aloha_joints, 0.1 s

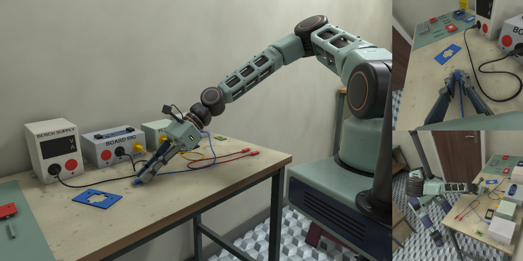R joints 29 70 65 119 -31 12 122, 398 379 23, -6 79 -61, 100 8 0, 15. Torso joints 261. Camera -280 525 340, 88 -39 -28, -42 -91 -4
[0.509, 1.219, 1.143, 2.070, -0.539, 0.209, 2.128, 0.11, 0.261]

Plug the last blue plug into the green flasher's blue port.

[0.538, 1.181, 1.166, 2.097, -0.514, 0.192, 2.144, 0.00, 0.261]
